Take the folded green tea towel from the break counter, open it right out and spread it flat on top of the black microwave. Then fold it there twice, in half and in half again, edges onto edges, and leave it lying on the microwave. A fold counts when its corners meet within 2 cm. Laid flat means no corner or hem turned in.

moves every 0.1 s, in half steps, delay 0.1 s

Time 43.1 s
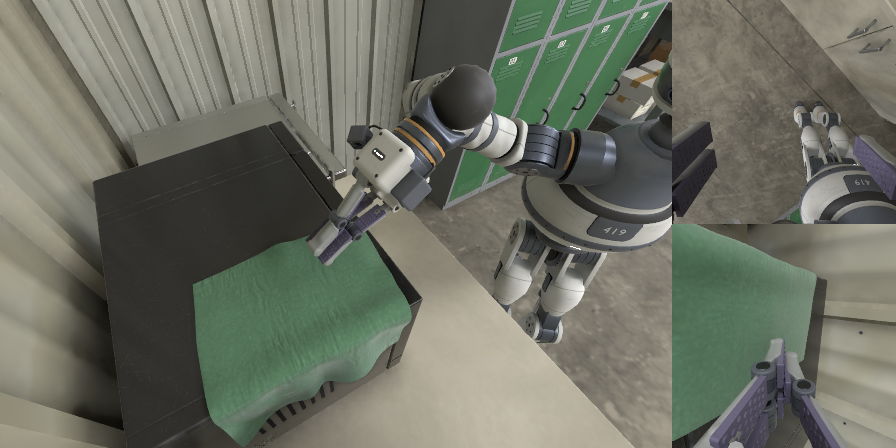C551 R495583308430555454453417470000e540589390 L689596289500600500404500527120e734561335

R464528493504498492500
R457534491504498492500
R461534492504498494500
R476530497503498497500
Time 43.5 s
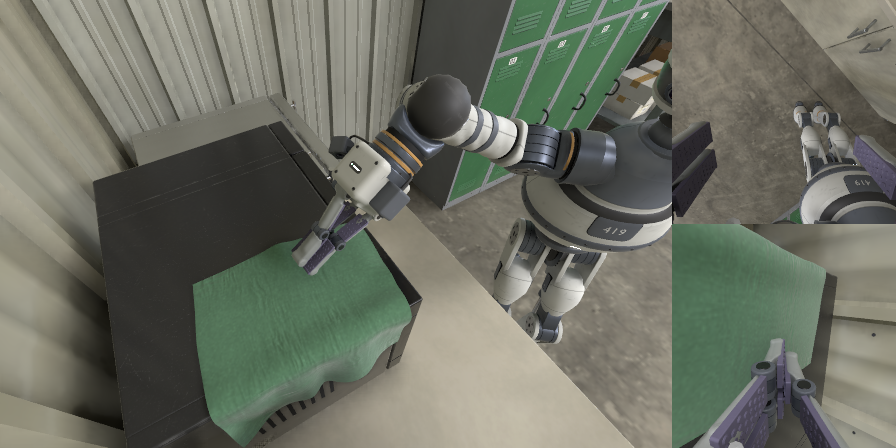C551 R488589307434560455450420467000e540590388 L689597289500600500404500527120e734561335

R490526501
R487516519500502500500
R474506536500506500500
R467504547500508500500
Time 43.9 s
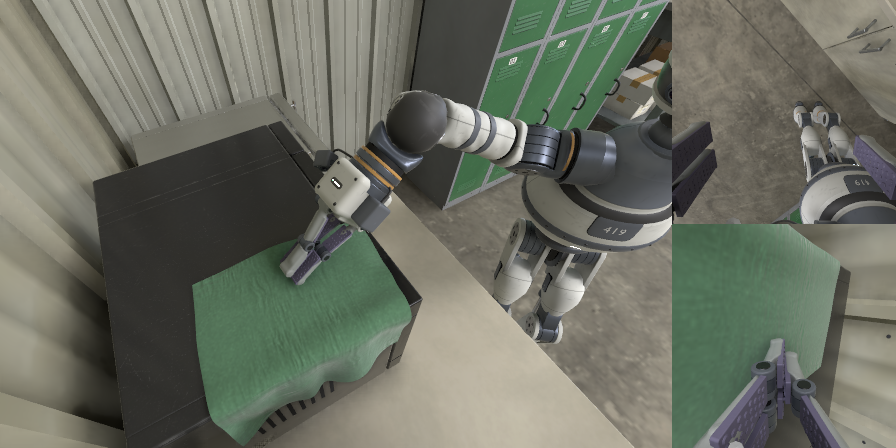C551 R483593310434561456449421467000e539592390 L689597289500600500404500527120e734561335

R465504547500508500500
R465504547501508497500
R465504547501508497500
R466504549500508500500
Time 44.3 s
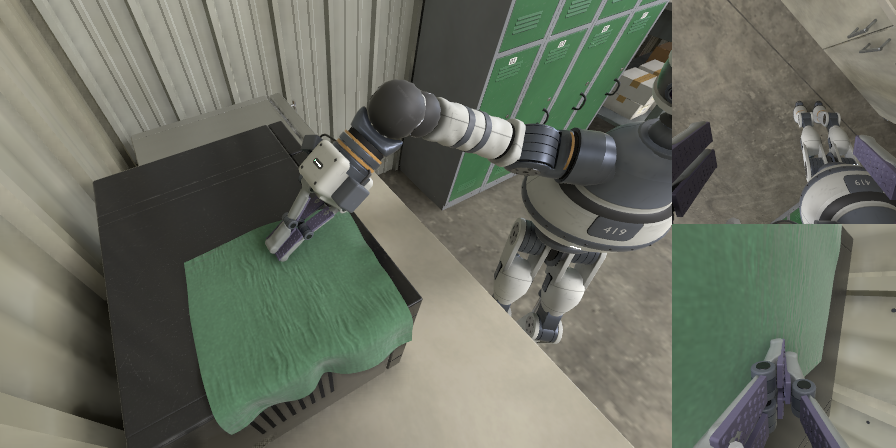C551 R477593319432561459447421469000e537595395 L689597289500600500404500527120e734561335

R469502546500508500500e492518513
R483490531e496510501
R501476515e503494495
R509462508e506484492
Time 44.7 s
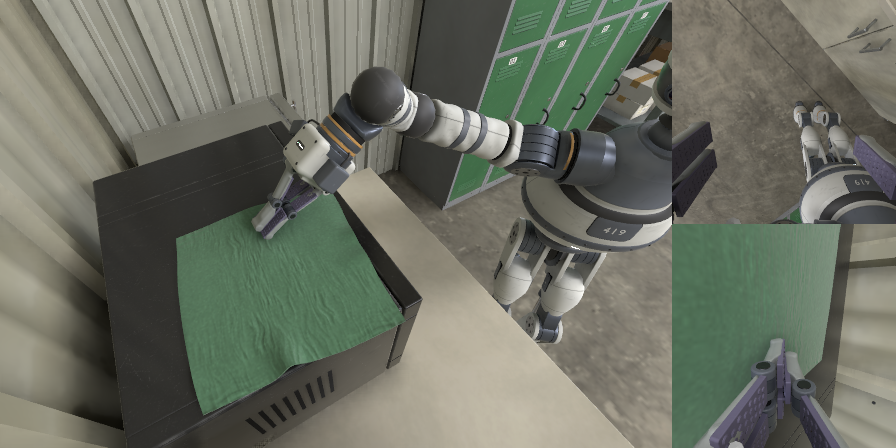C551 R473592326431561462446421471000e537596397 L689597289500600500404500527120e734561335

R515462506e508482491
R533472498499498504500
R553478489498496507500
R563476487496494508500e496510508
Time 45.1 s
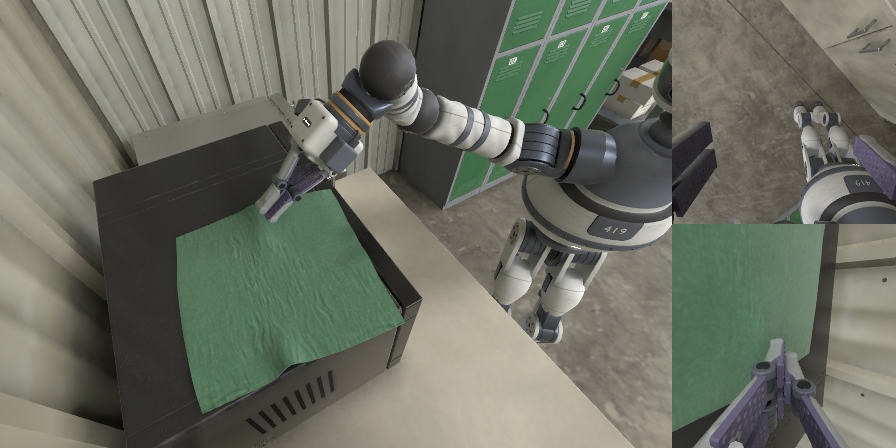C551 R478585327430559461448420471000e537594397 L689597289500600500404500527120e734561335

R561476488496492506500
R537486492497496503500
R513494496
R502500499
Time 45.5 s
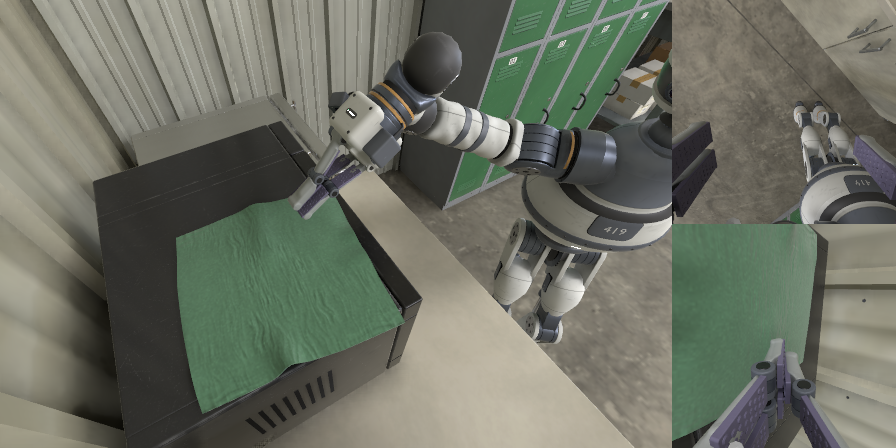C551 R488580325429555457452417472000e537595397 L689597289500600500404500527120e734561335

hold
R504502499
R516512497503500497500
R528524495506504492500
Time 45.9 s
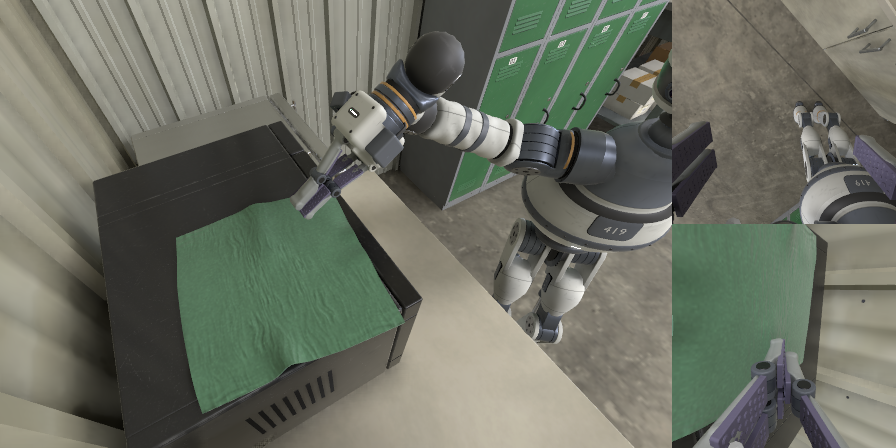C551 R489581324429556457452417472000e537595398 L689597289500600500404500527120e734561335

R536530494507504489500
R538530494507504489500
R538530494506504487500
R534530493506504487500
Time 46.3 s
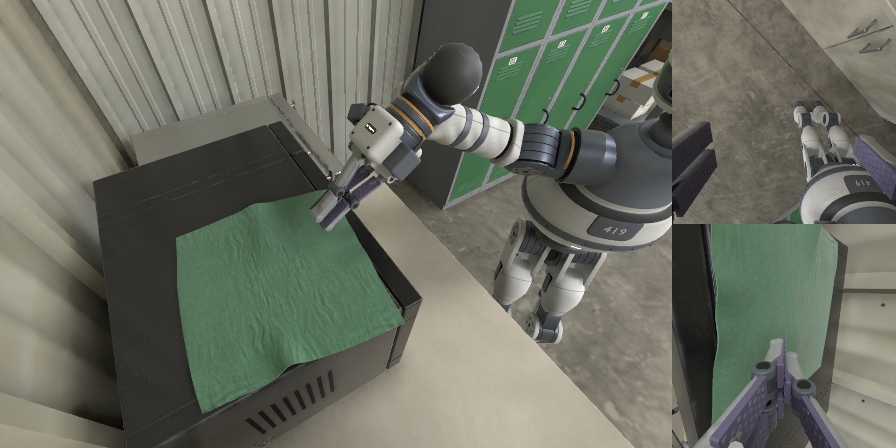C551 R497587323432563462445422470000e537595396 L689597289500600500404500527120e734561335

R522530495
R509528501
R499518515499492498500
R497506528500486500500
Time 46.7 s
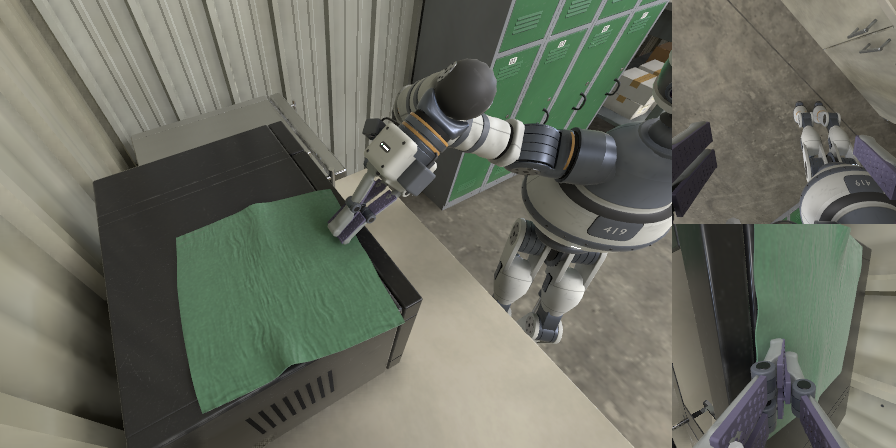C551 R501593324435566462442425468000e536597398 L689597289500600500404500527120e734561335

R496504537502484499500
R494502538501486497500
R499490528501492497500
R505476515
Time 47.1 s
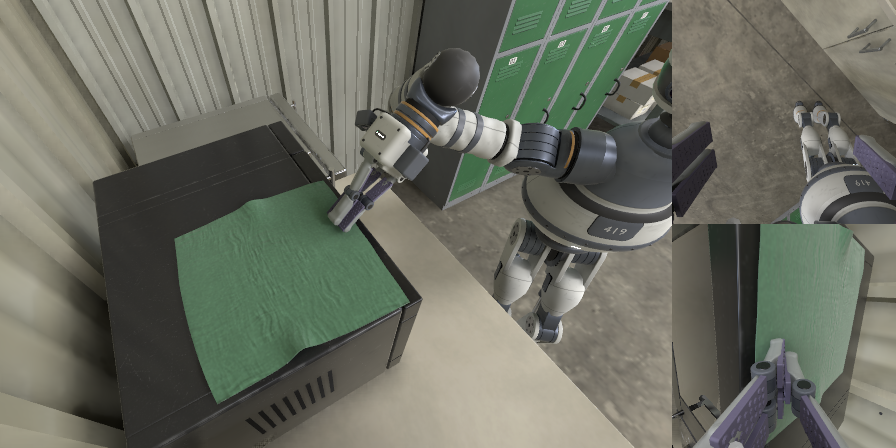C551 R500592331439566457445425462000e535601404 L689597289500600500404500527120e734561335

R509464508
R510466505
R506478504
hold
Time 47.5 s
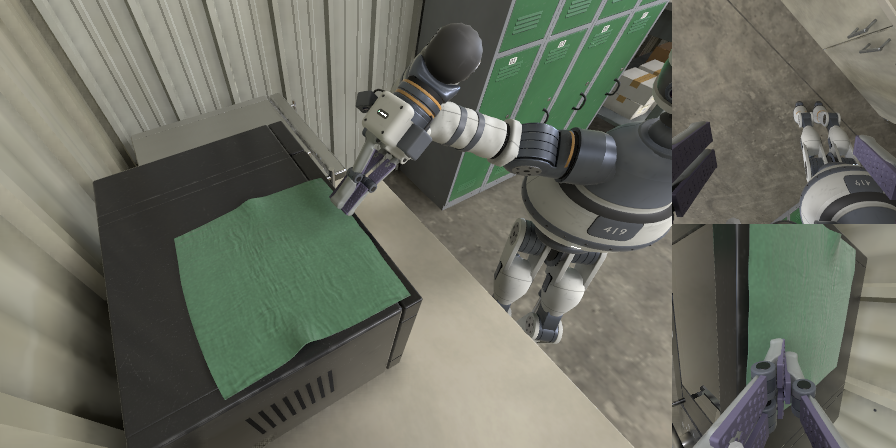C551 R502586332439567457445426462000e536597402 L689597289500600500404500527120e734561335

hold
hold
R482506515e494518500
R463512529500504500500e491528505
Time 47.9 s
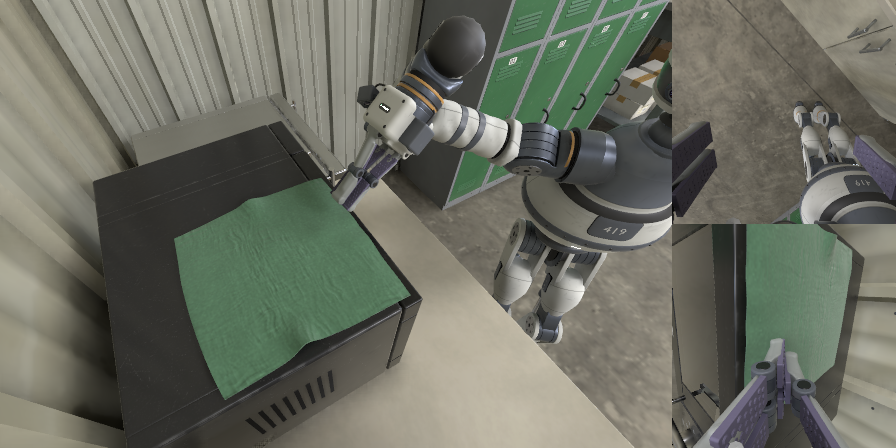C551 R500586334439567457445426462000e536598402 L689597289500600500404500527120e734561335

R453516537500506500500
R455512536
R455512536500504500500
R458516533500506500500
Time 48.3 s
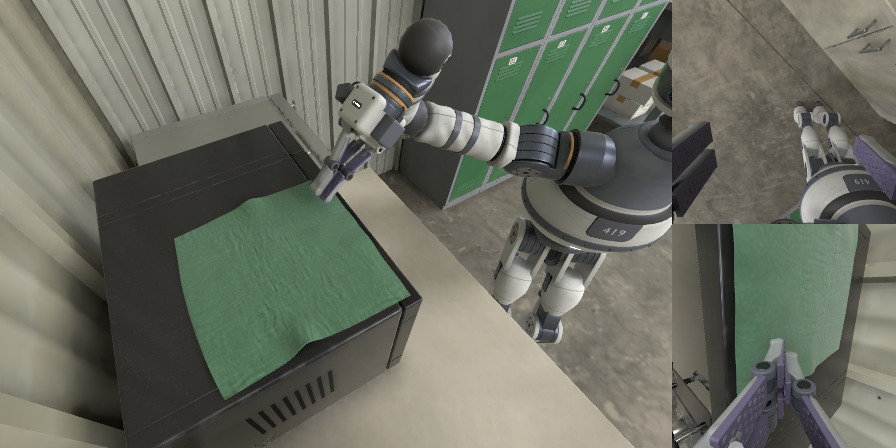C551 R490589342438567459444426464000e535603406 L689596289500600500404500527120e734561335

R473520521
R492524509
R508516506
R515502508
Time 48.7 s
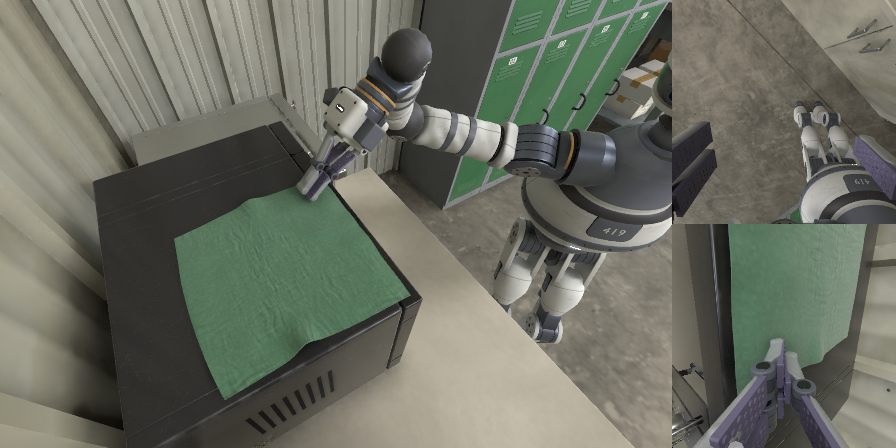C551 R488593344437566459444425465000e534607408 L689596289500600500404500527120e734561335

R522482501502500499500
R530464488e503472476
R534470455
R534490424
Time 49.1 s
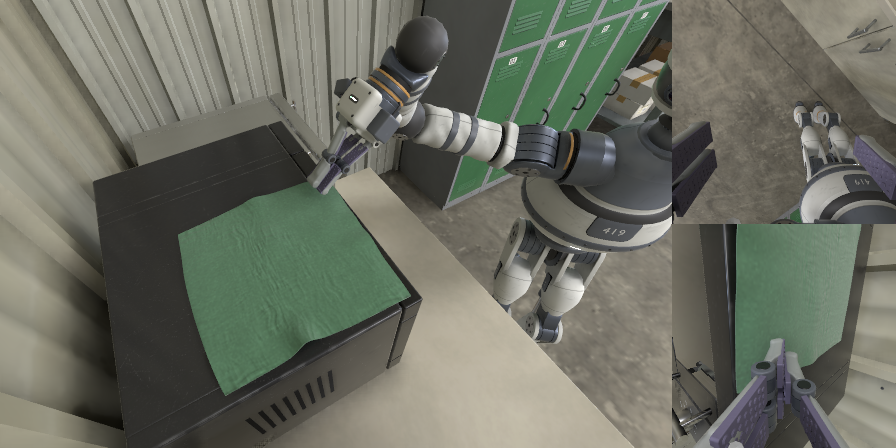C551 R495587338437567460444425464000e535603404 L689596289500600500404500527120e734561335

R531500408
R531500408
R531500408
R532500407
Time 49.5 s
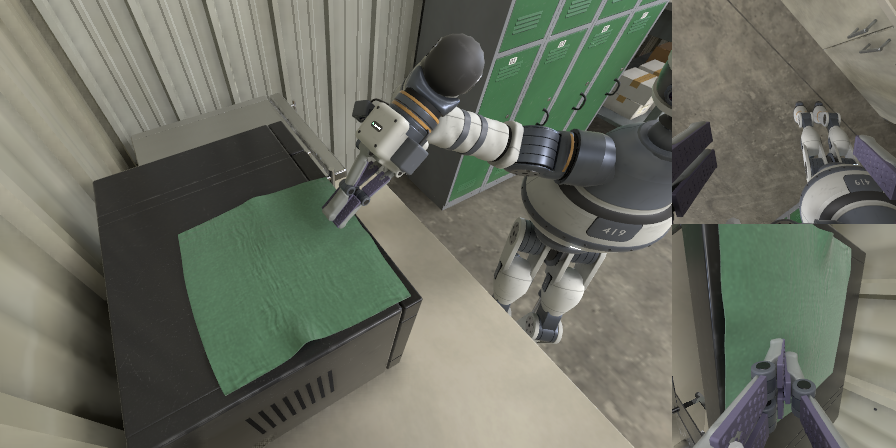C551 R501587319437567461443426464000e537595393 L689596289500600500404500527120e734561335

R532500407
R531502410
R530508425
R528518444
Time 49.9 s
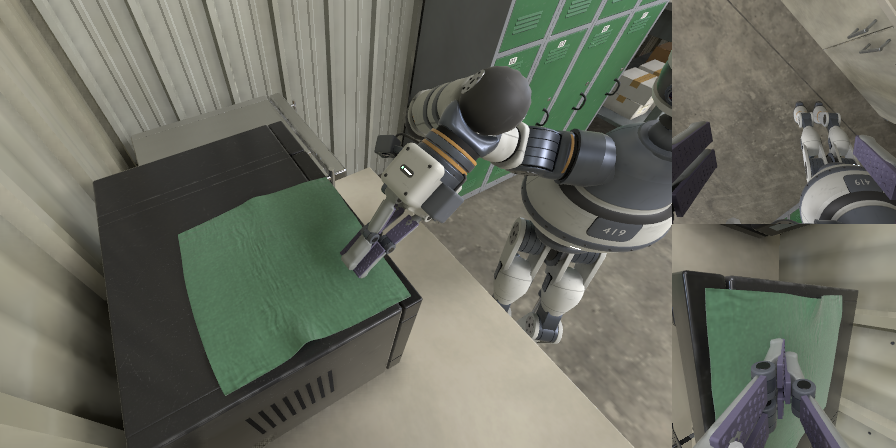C551 R507588303437567461443426464000e543589380 L689597289500600500404500527120e734561335

R518524471
R508526491
R509516503
R518502509
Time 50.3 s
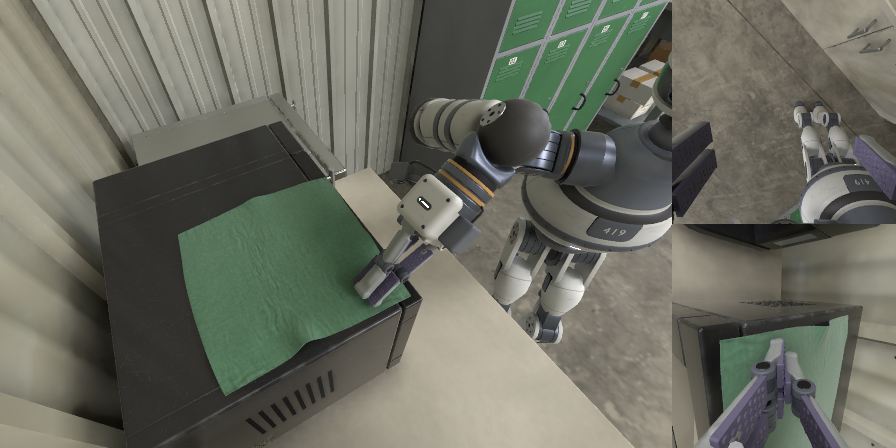C551 R511593299437566460444425465000e542590379 L689596289500600500404500527120e734561335

R521484512
R518468511e505490496
R511474509
R505490503
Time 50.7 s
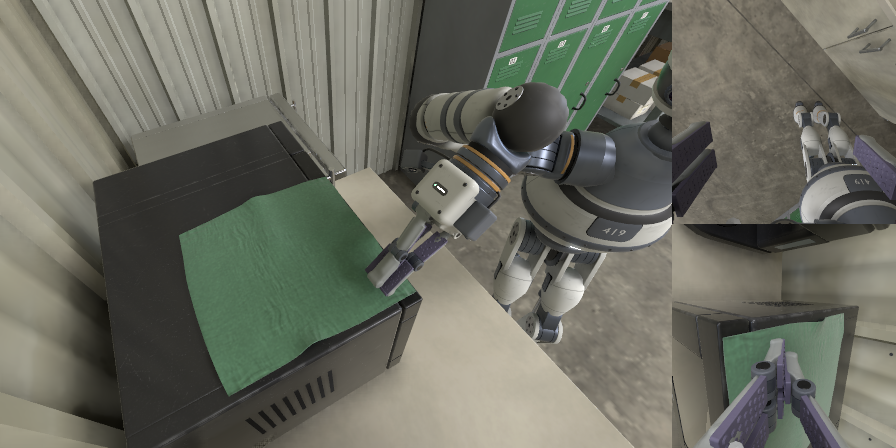C551 R514588301437567460444425465000e543588379 L689597289500600500404500527120e734562334

hold
hold
R484508490500502500500
R472516484500504500500
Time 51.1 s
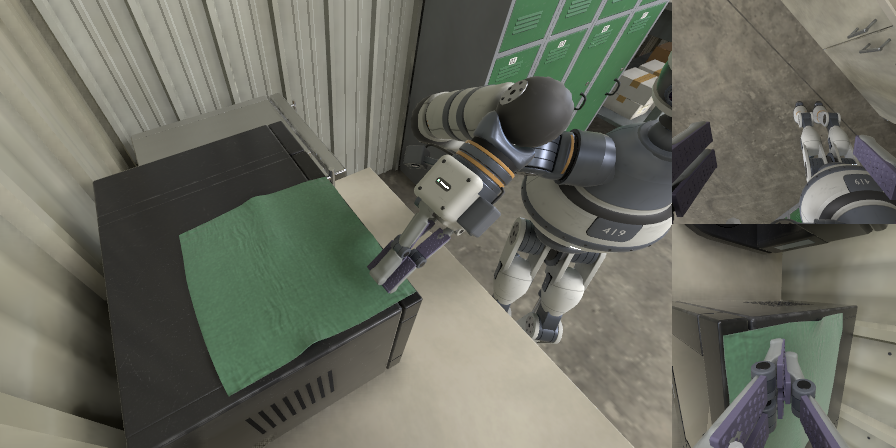C551 R512589300437567461443426465000e543588379 L689596289500600500404500527120e734561335

R477524487
R495524497
R518516511498494501500
R537502522499490503510
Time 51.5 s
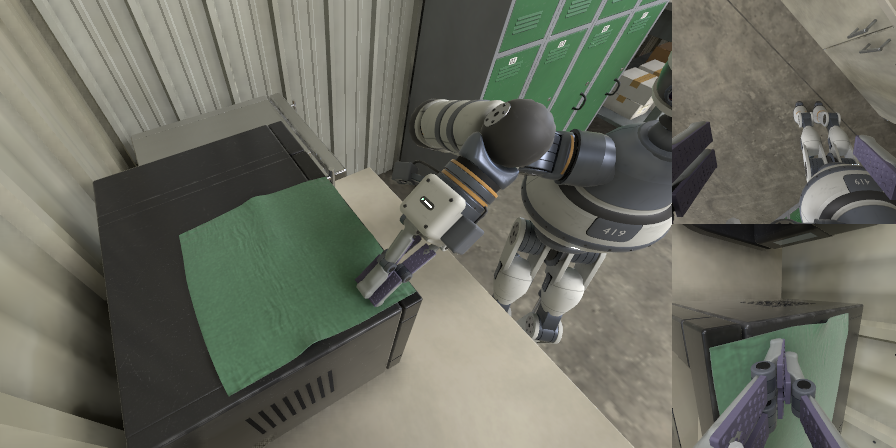C551 R512593300437566460444425465000e542590380 L689597289500600500404500527120e734562335

R553480527494496508500
R566462527489504516523
R567472524486506521500
R559496520487506523536e496504506
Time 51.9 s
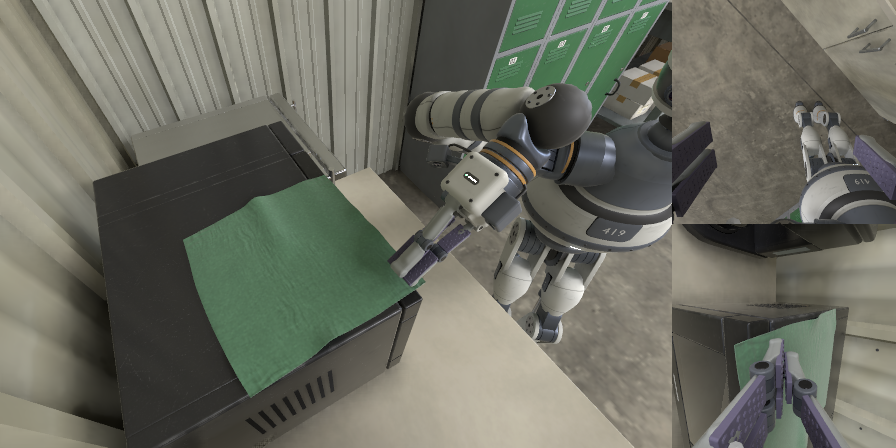C551 R524587305430555455453417471018e541589385 L689597289500600500404500527120e734561334

R552508518487506523500e494510502
R550512517487506523500
R543534515485506526500
R530550509484504527500e494510502
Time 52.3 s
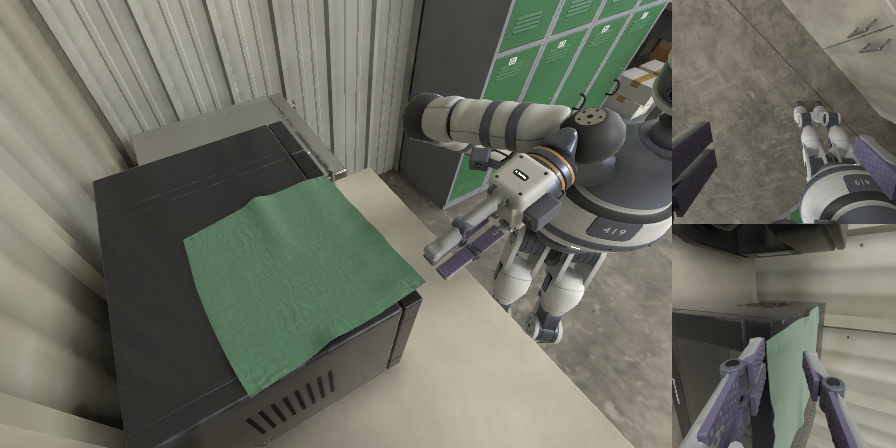C551 R535591309419536453469407482036e540592385 L689597289500600500404500527120e734561335

R514538504489502516500e497504503
R504514501497502505503
hold
R500500500502500499500
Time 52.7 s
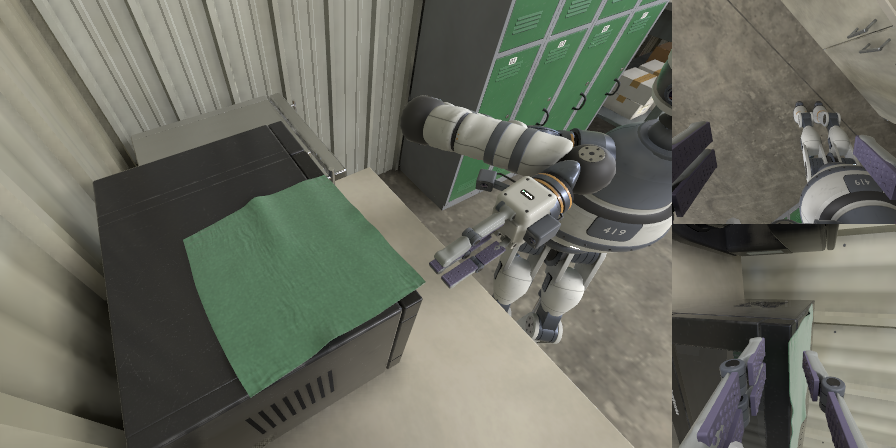C551 R537596310416527453476404487036e540592385 L689596289500600500404500527120e734561335

hold
hold
hold
R477500495498496501497
R456500487497492503495
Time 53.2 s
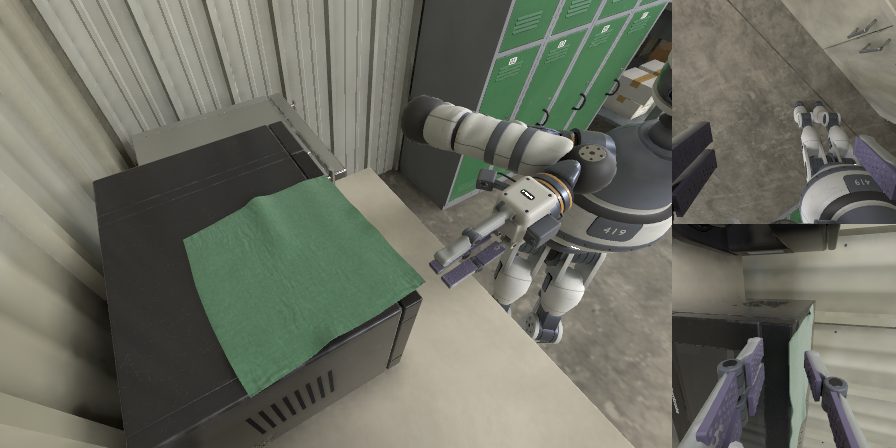C551 R535596309417527452477404487039e539593386 L689597289500600500404500527120e734561335

R453502486
R468500487
R485496492500500500484
R495494497
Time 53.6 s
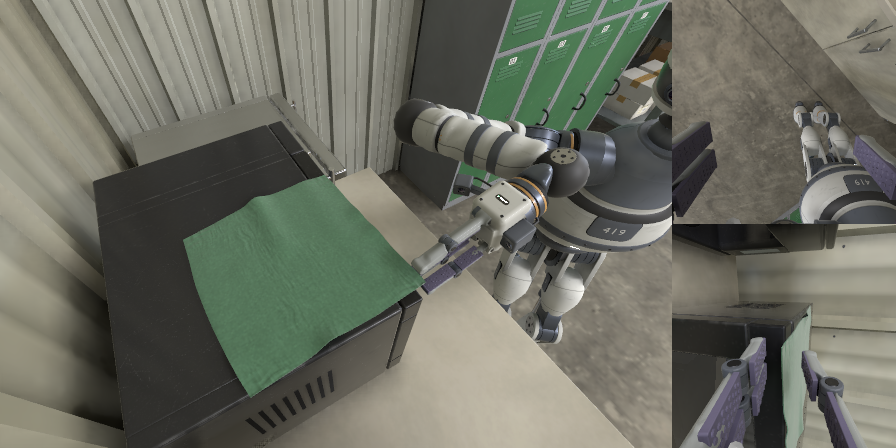C551 R528596307417526450478403487031e537596389 L689597289500600500404500527120e734561335

R498494501
hold
hold
R502500499500500500482
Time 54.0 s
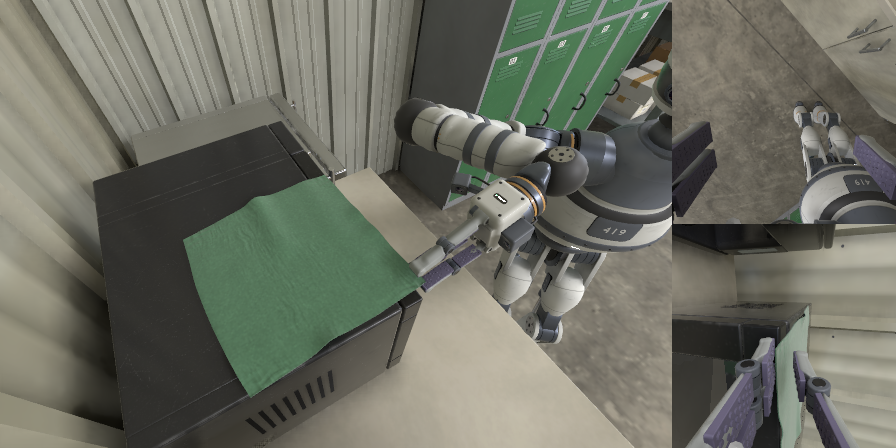C551 R528595307417526450478403487018e538596389 L689597289500600500404500527120e734561335

hold
R500500500
hold
hold
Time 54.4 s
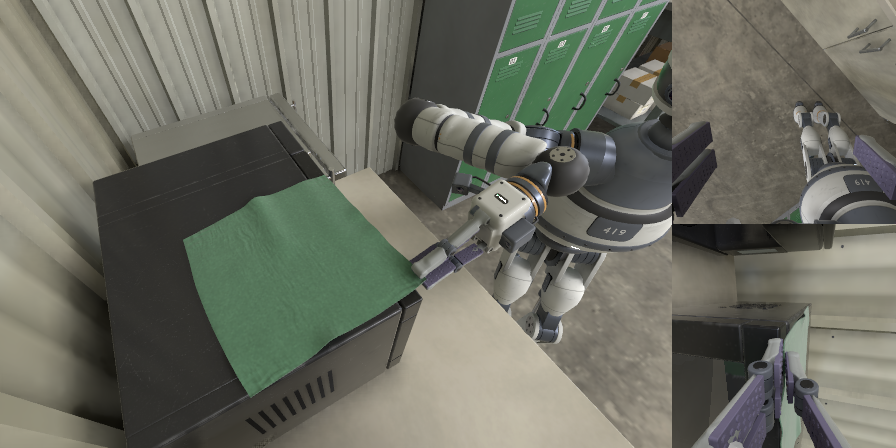C551 R528595307417526450478403487002e538596389 L689597289500600500404500527120e734561335

hold
R497476503474508485500
R494452508448514469500
R489444516438518459500
R483446525436518460500
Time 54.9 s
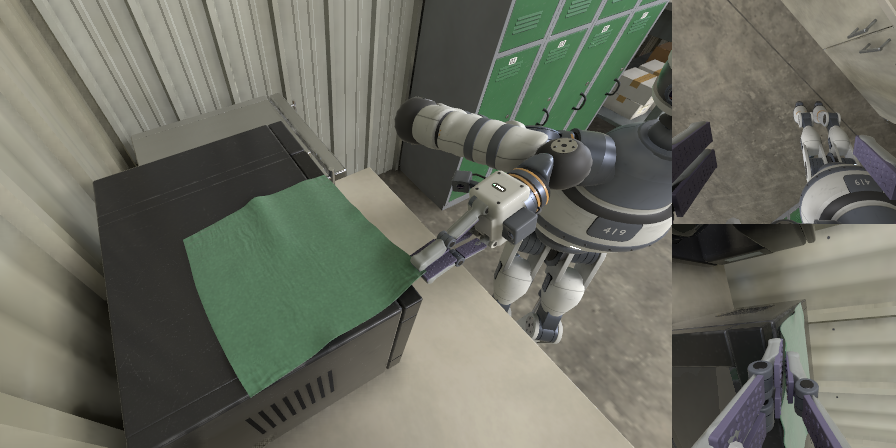C551 R527587308418526449460410518002e538595390 L689597289500600500404500527120e734561335

R477450533436518460500
R475452538437518462500
R469458546439520461500
R466464551439518461500
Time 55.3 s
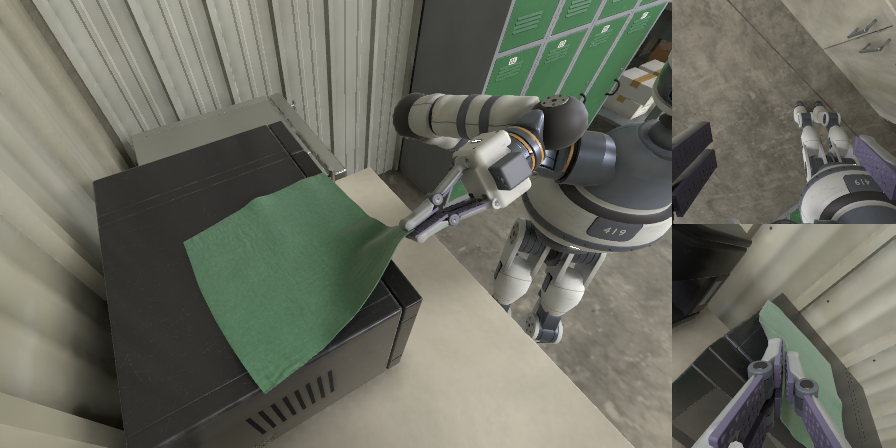C551 R521577316418526448444443560002e537596395 L689597289500600500404500527120e734561335

R461470555438518459500
R458478558437520458500
R459486560438520459500
R459494562438520459500
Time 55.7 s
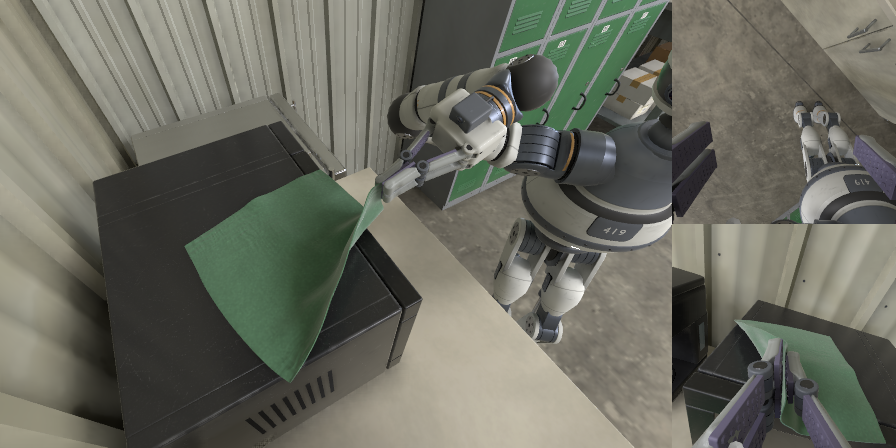C551 R514572327419526447443488581002e535602403 L689597289500600500404500527120e734561335

R459500560438518459500
R459508560438518459500
R460518557440520459500
R463526552439520457500
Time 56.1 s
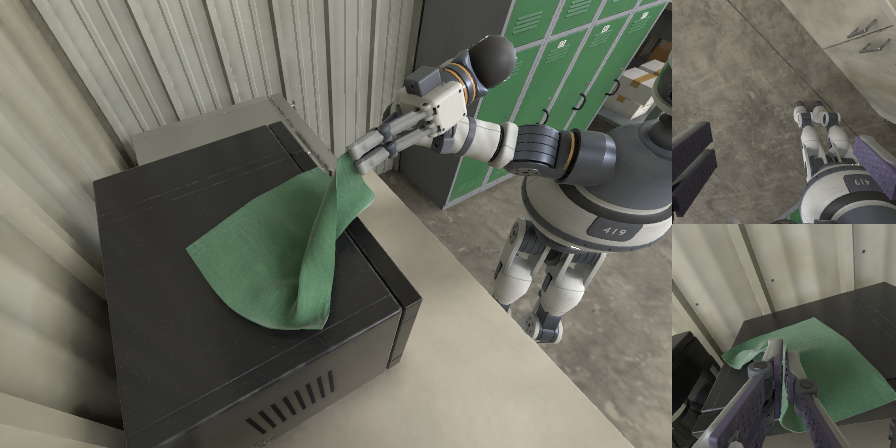C551 R504574342420525446462548579002e534612412 L689597289500600500404500527120e734561335

R469532546439518457500
R473534539443516460500
R482522523465512476500
R494508508489504491500
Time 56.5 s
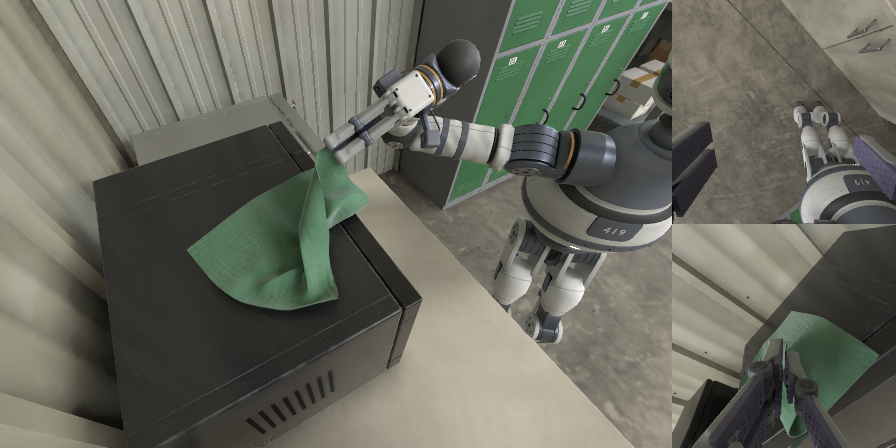C551 R499579350420526445486580558002e535621418 L689597289500600500404500527120e734561335

hold
hold
R500500500
hold
hold
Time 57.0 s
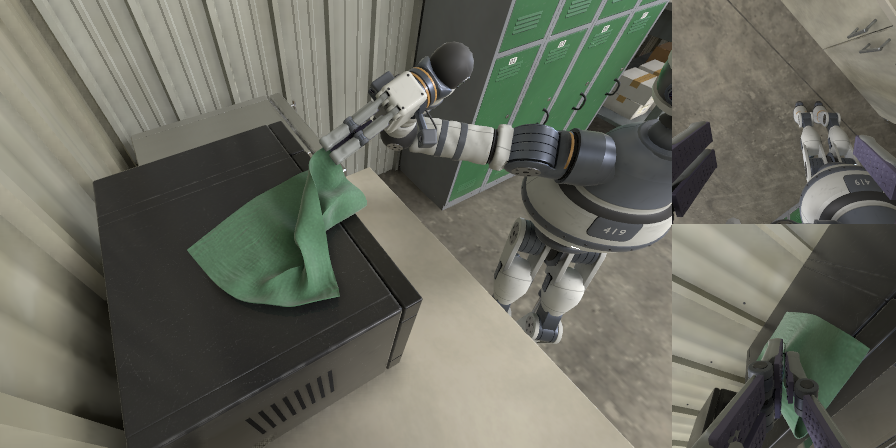C551 R499580350420526445488581557002e535621418 L689597289500600500404500527120e734561335

R496506508491502492500
R494514515483502487500
R491516518478502484500e504520520
R491514518478502484500e508518525 Le501498502
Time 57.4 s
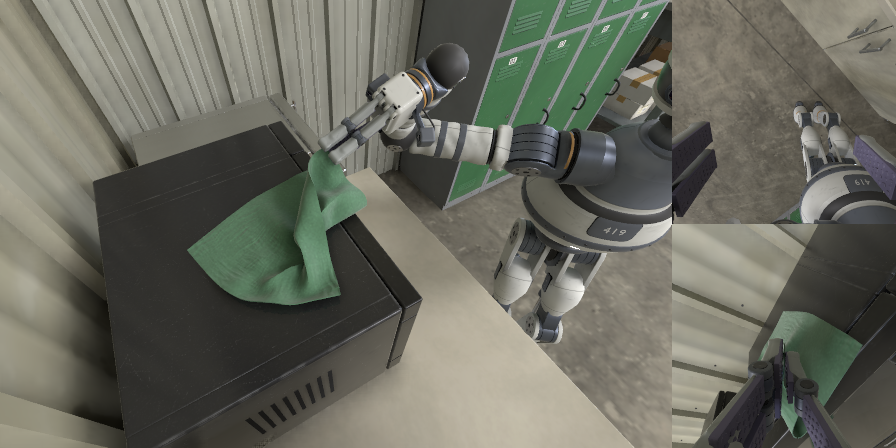C551 R498582353422526443496589546002e535624420 L689596289500600500404500527120e734561335

R493514517480500484500
R492518515480500484500
R489518518477502482500
R487526519476502478500
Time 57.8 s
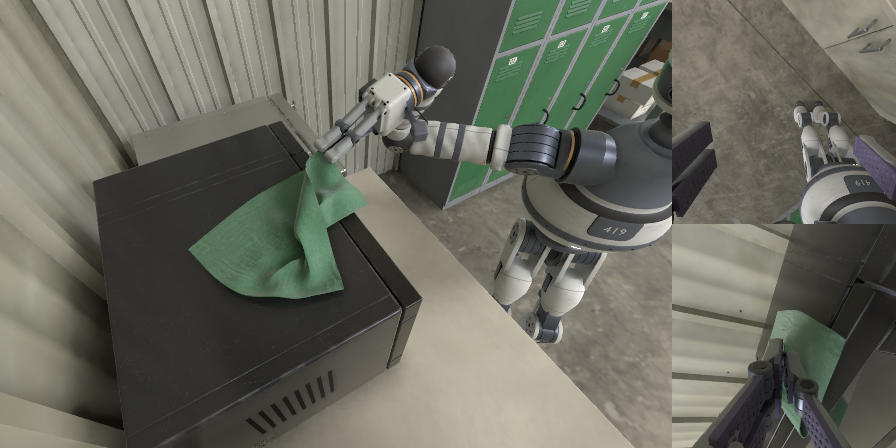C551 R496586357425526440508595531002e537629424 L689597289500600500404500527120e734561335

R489530518473502477500e513532525
R489528516474502479500e514526529
R493516511485502488500e511514520
R497506505494500496500
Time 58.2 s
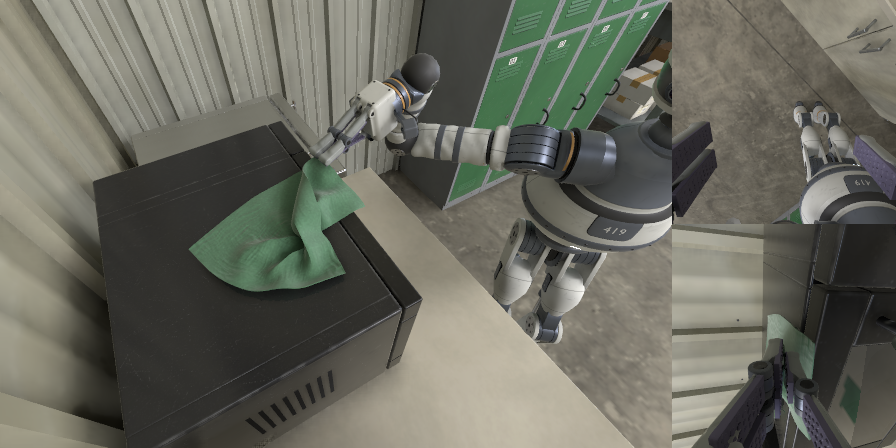C551 R494591359427526437519597517002e540634429 L689597289500600500404500527120e734561334

hold
hold
hold
R500498500500500500516
R499494503
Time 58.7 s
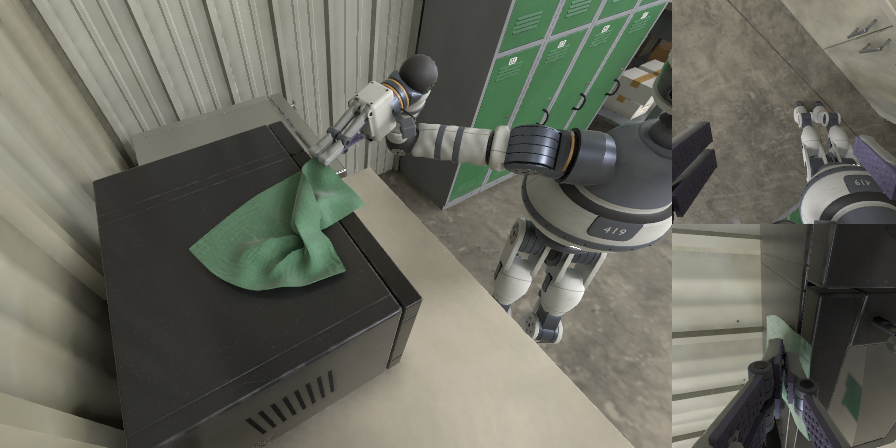C551 R494591360427526437520597517002e540634429 L689597289500600500404500527120e734561335

R499492503
R499494503
R499496503
hold
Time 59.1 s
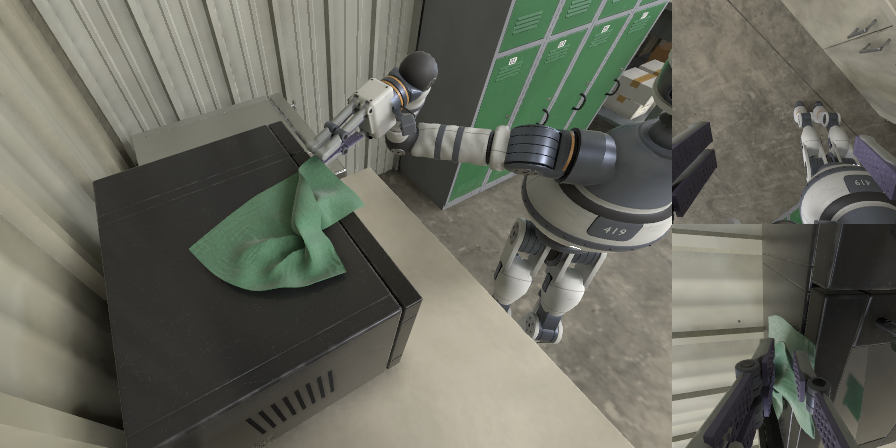C551 R494589360427526436520597517018e540634429 L689597289500600500404500527120e734561335

R501498502
R509498510
R518498517
R522500522
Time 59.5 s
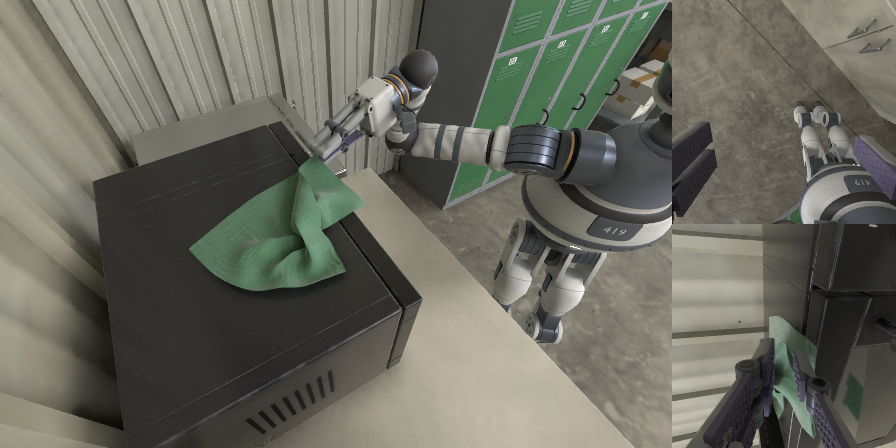C551 R496589362427526437520597517018e540634429 L689597289500600500404500527120e734561335

R523498520505500503500
R525482506521494512500
R527464493538486525500
R525458487544484532500
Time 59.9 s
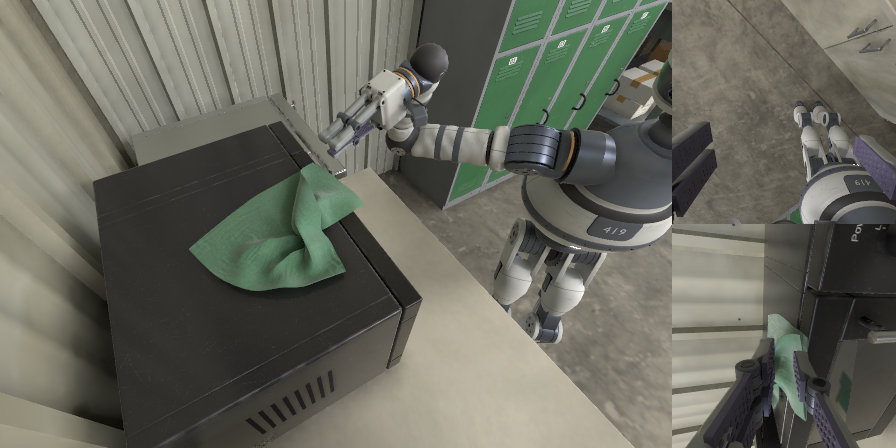C551 R501585364428528437510595531018e539631428 L689597289500600500404500527120e734561335

R525460485547482533497
R518470484549478534500
R510480480552474537495
R506486479553472539500
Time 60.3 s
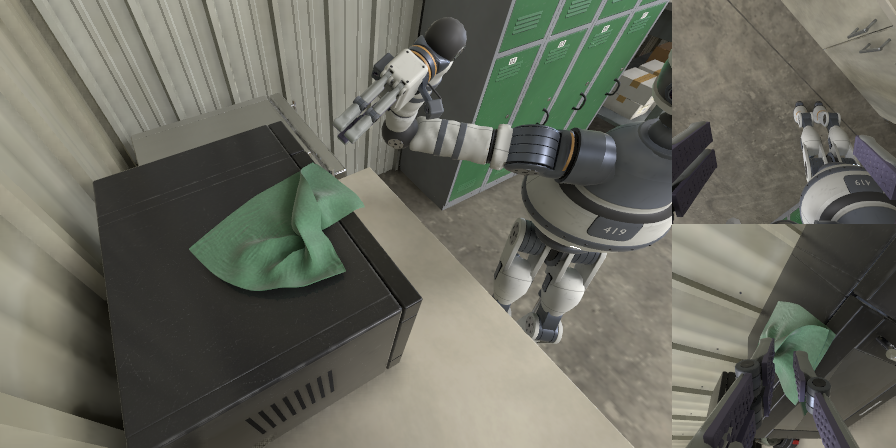C551 R505579361430533437484579559016e536622422 L689597289500600500404500527120e734561335

R506488479551470538500
R506488479551470538500
R506488479553470539496
R506488479553470539500
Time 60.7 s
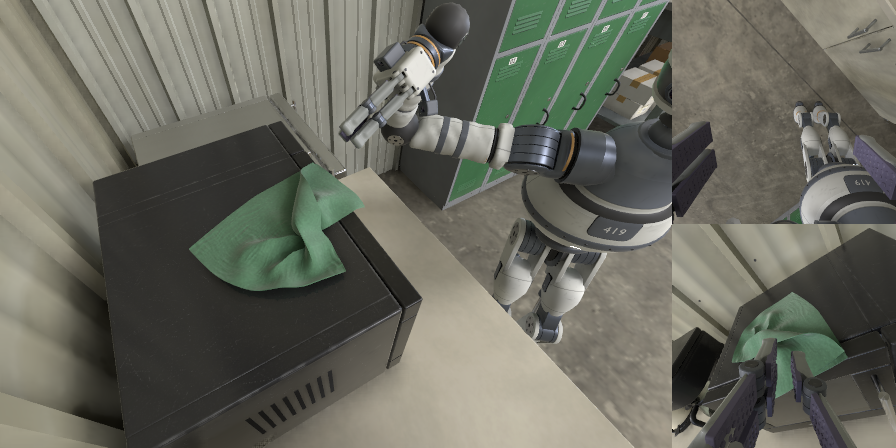C551 R506577357434539435451543576010e535616417 L689597289500600500404500527120e734561335

R506488479553470539500
R506488479551470540500
R506490479551470540500
R501494478550466542500
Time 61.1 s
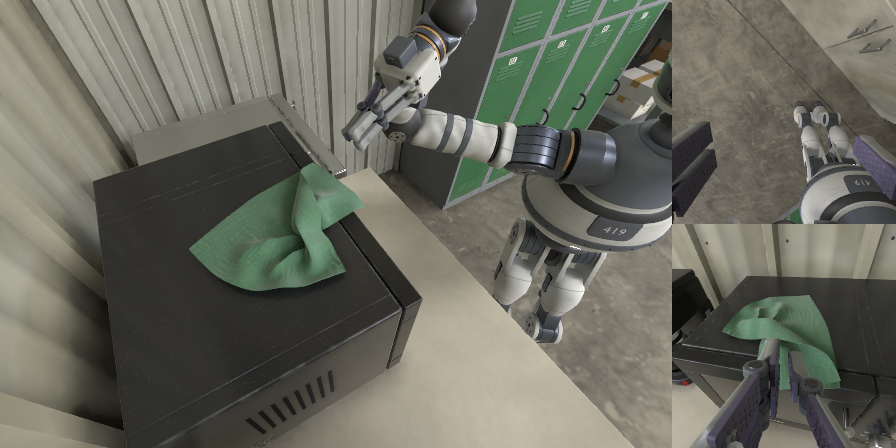C551 R507574352437545437428496569008e534609411 L689597289500600500404500527120e734561335

R496500476550460542503
R494506477549456541503
R496506476547454541503
R496504476548454543503
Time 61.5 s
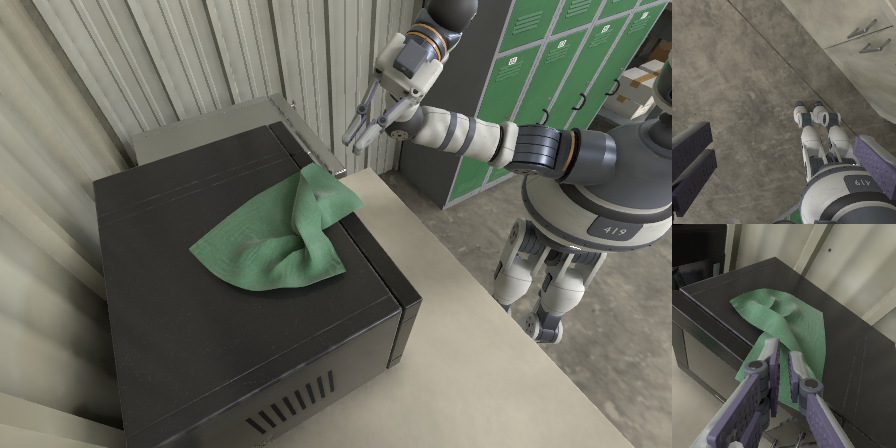C551 R506574346442551436420447530011e534607409 L689597289500600500404500527120e734561335

R494504477547456541489
R494504477547456541500e501484477
R494506477548456543500e500486475
R494506477550454542500
